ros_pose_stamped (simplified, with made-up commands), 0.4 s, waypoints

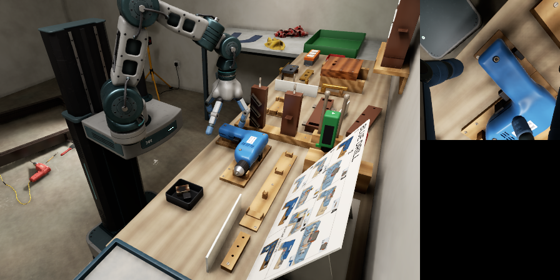R 366 195 117, 0 -2 -100, 99 13 0, 96, tips 0 -58 157, 124 0 138, 0 57 157, -124 0 138. Base. Camera 884 -537 624, -53 65 -55, 79 62 -3
pose: {position: {x: 0.3664, y: 0.1946, z: 0.1174}, orientation: {x: 0.658, y: 0.753, z: -0.007, w: 0.008}}
gripper: {position: 0.0958}
thumb: {thumb_x: 0.0000, thumb_y: -0.0575, thumb_z: 0.1570}
index: {index_x: 0.1238, index_y: 0.0000, index_z: 0.1383}
middle: {middle_x: 0.0000, middle_y: 0.0573, middle_z: 0.1572}
ring: {ring_x: -0.1240, ring_y: 0.0000, ring_z: 0.1379}
base: {forward: 0.0000, left: 0.0000, turn_left: 0.000}

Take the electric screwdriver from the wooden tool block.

pose: {position: {x: 0.3951, y: 0.1989, z: 0.2473}, orientation: {x: 0.658, y: 0.753, z: -0.006, w: 0.008}}
gripper: {position: 0.0964}
thumb: {thumb_x: 0.0000, thumb_y: -0.0581, thumb_z: 0.1576}
index: {index_x: 0.1239, index_y: 0.0000, index_z: 0.1384}
middle: {middle_x: 0.0000, middle_y: 0.0576, middle_z: 0.1572}
ring: {ring_x: -0.1248, ring_y: 0.0000, ring_z: 0.1379}
